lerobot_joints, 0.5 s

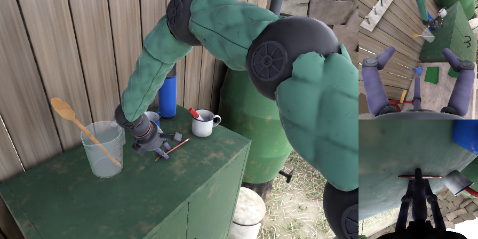R joints 54 40 15 80 -69 47 -12, 268 -699 20, -38 -36 -85, 29 -92 26, 27. L joints 8 22 23 92 60 78 23, 499 24 377, -10 -98 -16, -91 15 -37, 102. Torso joints 378. Camera 257 -32 595, -5 -83 -55, -100 4 2
{"right_j1.pos": 54.4, "right_j2.pos": 40.1, "right_j3.pos": 15.4, "right_j4.pos": 80.3, "right_j5.pos": -68.8, "right_j6.pos": 46.6, "right_j7.pos": -12.2, "right_grip.pos": 26, "left_j1.pos": 7.7, "left_j2.pos": 22.3, "left_j3.pos": 22.5, "left_j4.pos": 91.7, "left_j5.pos": 59.9, "left_j6.pos": 78.2, "left_j7.pos": 22.9, "left_grip.pos": 100, "t1.pos": 378.4}

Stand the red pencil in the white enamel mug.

{"right_j1.pos": 54.5, "right_j2.pos": 40.6, "right_j3.pos": 15.7, "right_j4.pos": 79.9, "right_j5.pos": -69.7, "right_j6.pos": 46.6, "right_j7.pos": -11.3, "right_grip.pos": 0, "left_j1.pos": 7.7, "left_j2.pos": 22.2, "left_j3.pos": 22.5, "left_j4.pos": 91.8, "left_j5.pos": 59.9, "left_j6.pos": 78.2, "left_j7.pos": 22.9, "left_grip.pos": 100, "t1.pos": 378.1}
